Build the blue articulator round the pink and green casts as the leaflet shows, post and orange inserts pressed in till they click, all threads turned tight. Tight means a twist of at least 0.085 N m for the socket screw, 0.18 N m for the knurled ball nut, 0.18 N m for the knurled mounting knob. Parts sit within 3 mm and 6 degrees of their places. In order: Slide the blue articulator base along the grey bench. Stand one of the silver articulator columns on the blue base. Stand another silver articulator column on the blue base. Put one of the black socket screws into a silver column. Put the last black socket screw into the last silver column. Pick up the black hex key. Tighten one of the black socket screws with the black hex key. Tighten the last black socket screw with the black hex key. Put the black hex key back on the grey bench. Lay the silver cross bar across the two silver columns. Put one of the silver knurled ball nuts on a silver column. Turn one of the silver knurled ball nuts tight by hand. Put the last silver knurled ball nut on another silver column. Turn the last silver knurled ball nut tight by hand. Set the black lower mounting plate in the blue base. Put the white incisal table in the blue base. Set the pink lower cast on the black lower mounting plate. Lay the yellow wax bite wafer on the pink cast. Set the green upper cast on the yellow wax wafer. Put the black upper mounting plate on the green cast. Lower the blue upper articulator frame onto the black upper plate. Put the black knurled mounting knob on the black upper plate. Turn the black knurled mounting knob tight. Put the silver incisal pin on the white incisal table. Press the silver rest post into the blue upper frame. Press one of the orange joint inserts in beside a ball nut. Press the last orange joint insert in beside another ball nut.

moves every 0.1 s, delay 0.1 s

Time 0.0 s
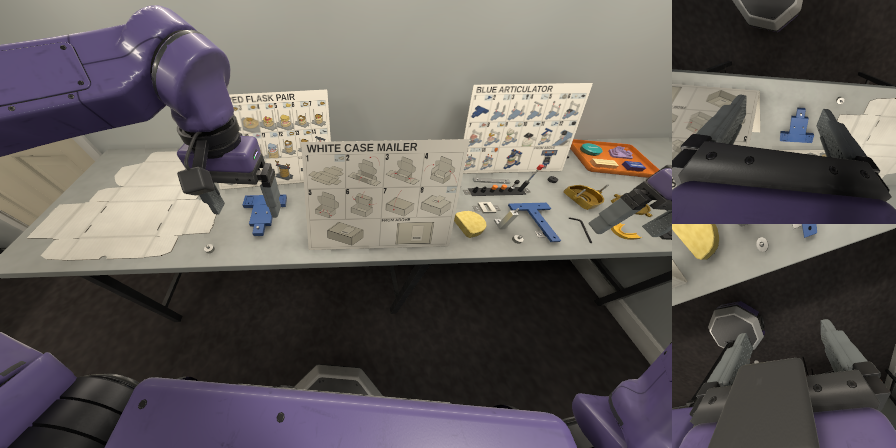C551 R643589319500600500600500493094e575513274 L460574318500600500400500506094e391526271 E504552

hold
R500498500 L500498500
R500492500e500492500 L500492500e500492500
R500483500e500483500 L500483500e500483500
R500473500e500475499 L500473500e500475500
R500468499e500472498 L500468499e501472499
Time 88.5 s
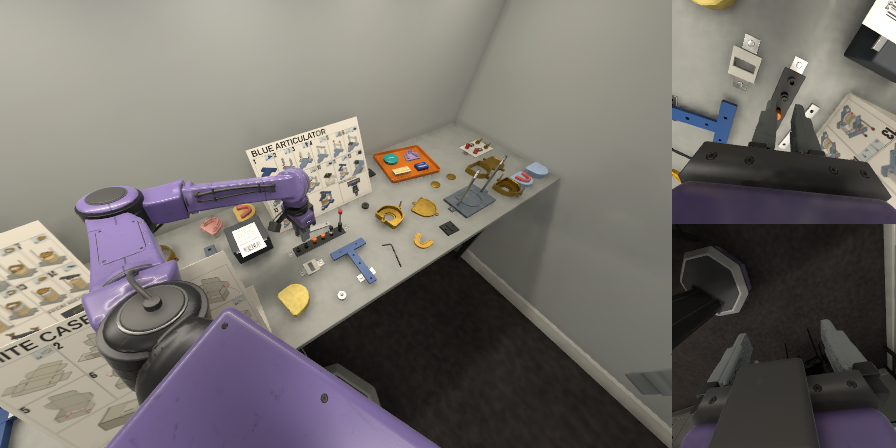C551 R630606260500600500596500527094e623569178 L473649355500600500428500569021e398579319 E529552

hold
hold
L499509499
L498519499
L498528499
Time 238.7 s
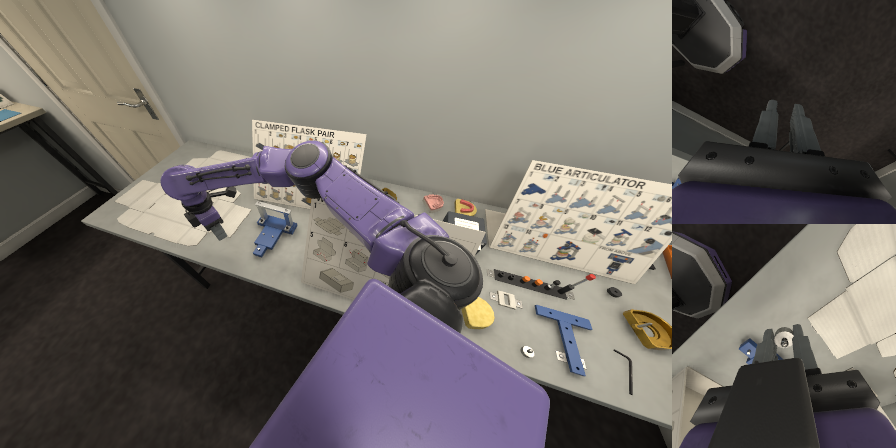C551 R409642356500600500421500561024e490570343 L370616205500600500401500483020e411572132 E447552

R523480527500455500500e522495515
R524483528500454500500e523498514
R524485529500454500500e523501513
R525486530500454500500e523501512
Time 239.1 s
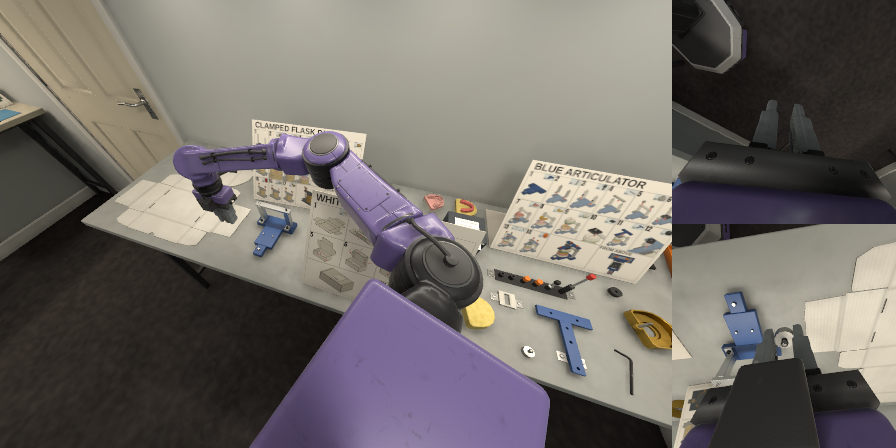C551 R416636366500600500401500512024e498568348 L370616205500600500401500483020e411572132 E447552

R526487532500455500500e523501511
R529489534500455500500e523504511
R530490536500456500500
R530496534500461500500
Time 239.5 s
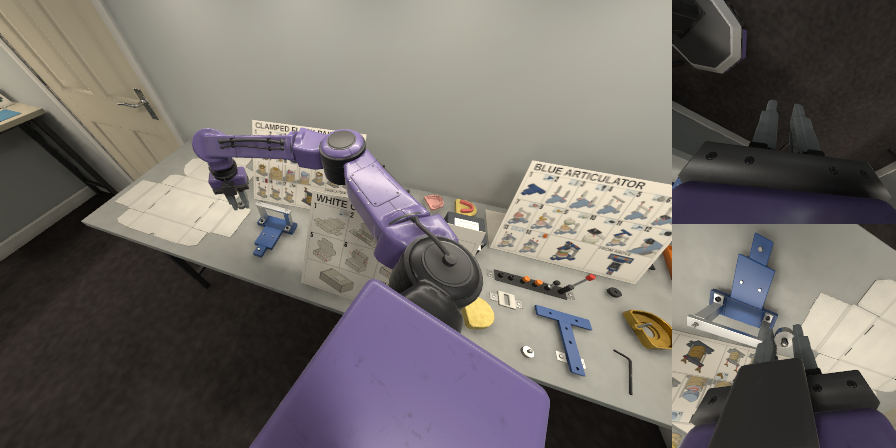C551 R426632377500600500408500461024e506570352 L370617205500600500401500483020e411572132 E447552

R526502530500469500500
R517512520500479500500
R509518511501488500500
R502515504501494500500
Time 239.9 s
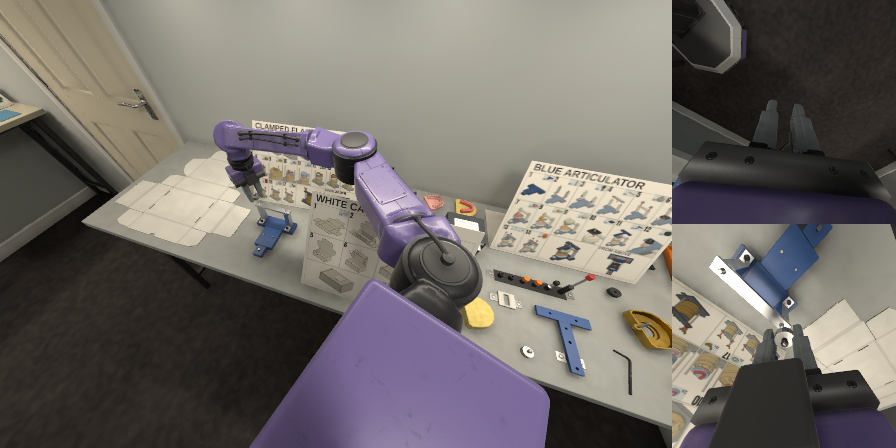C551 R432635385500600499424499435024e510572353 L370617205500600500401500483020e410572132 E447552

hold
R500502499
hold
hold
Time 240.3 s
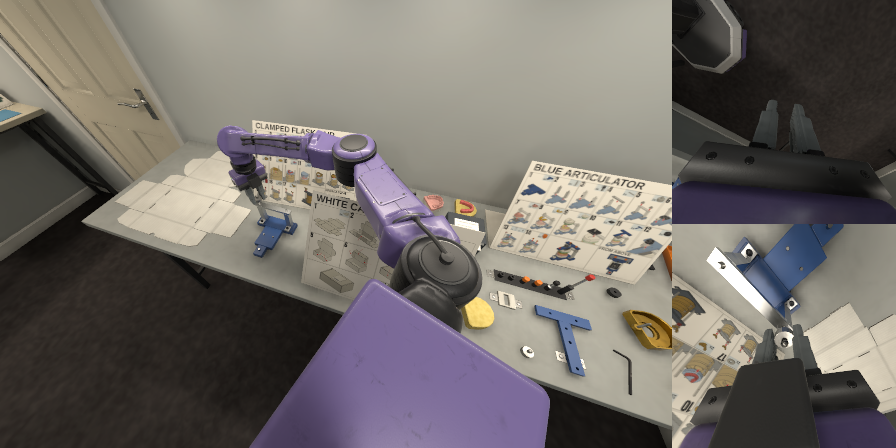C551 R433637385500600500425500434024e510573353 L370617205500600500401500483020e411572132 E447552

R500500500
R500502500
R500504500
R500506500
R500507500
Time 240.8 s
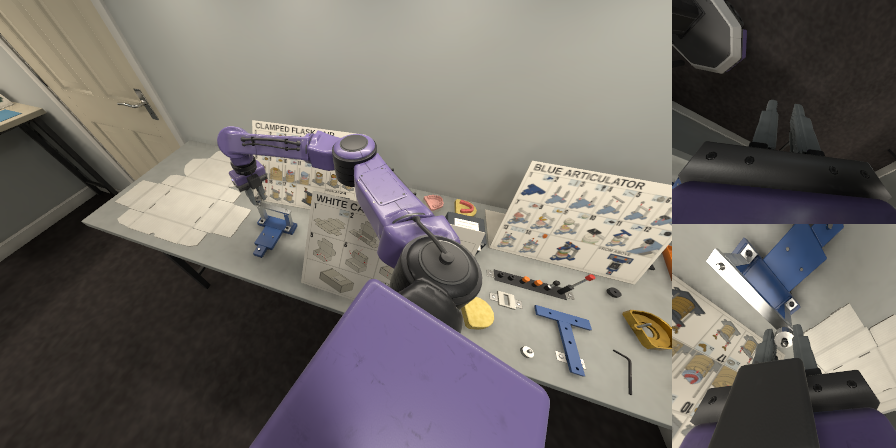C551 R433638385500600500425500434024e510573353 L370617205500600500401500483020e411572132 E447552

R500507500
R500507500
R500506500
hold
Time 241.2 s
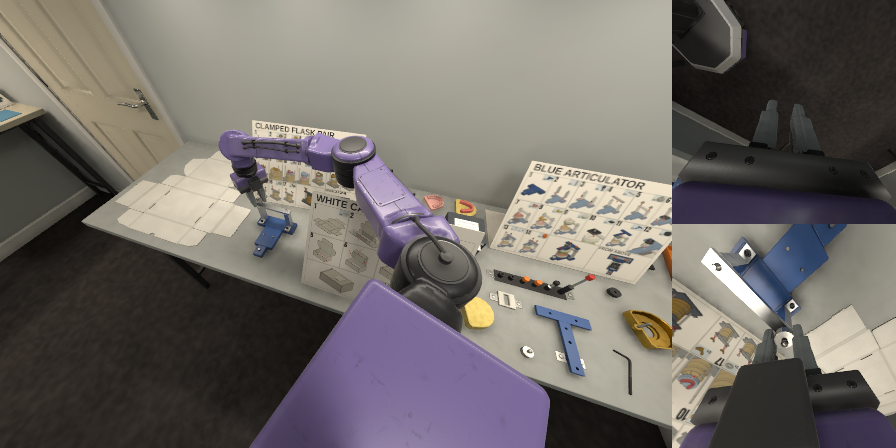C551 R433640385500600500425500434024e509574353 L370617205500600500401500483020e411572132 E447552

R500500500
hold
hold
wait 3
R500500500500511500500
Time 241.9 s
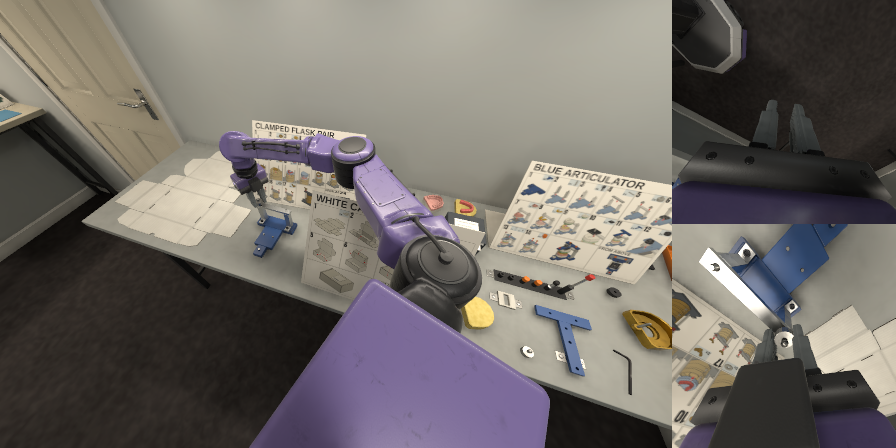C551 R433641385500600500425500434024e509574353 L370617205500600500401500483020e411572132 E447552

R500500500500524500500
R500500500500544500500
R500500500500559500500e498493500
R500500500500570500500
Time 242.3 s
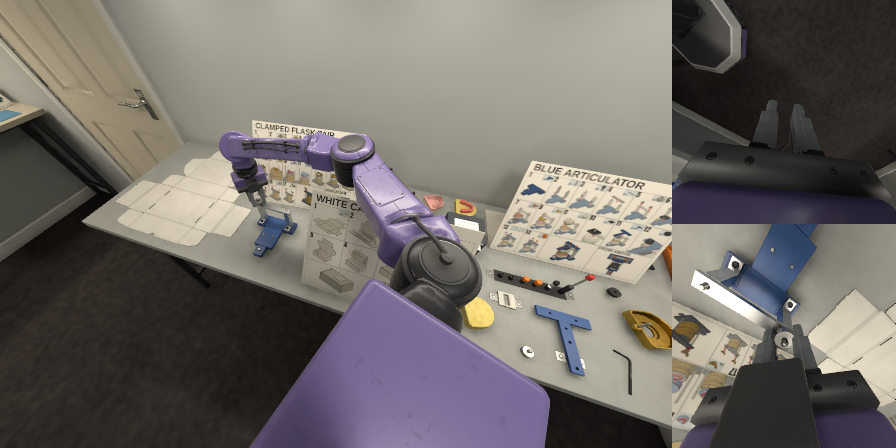C551 R432641385500600500405500469024e509572353 L370617205500600500401500483020e411572132 E447552

R500500500500573500500
R500500500499574500500e498493499
R500500500499574500500
R500500500499575500500
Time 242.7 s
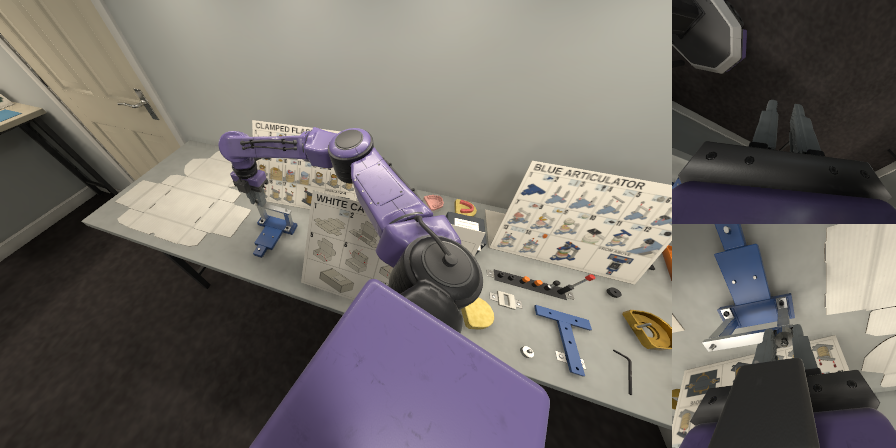C551 R432641385500600500415500552024e508570353 L370617205500600500401500483020e411572132 E447552

R500500500500575500500e497493499
R501500500500575500500
R501500499500574499500
R501500499500574500500
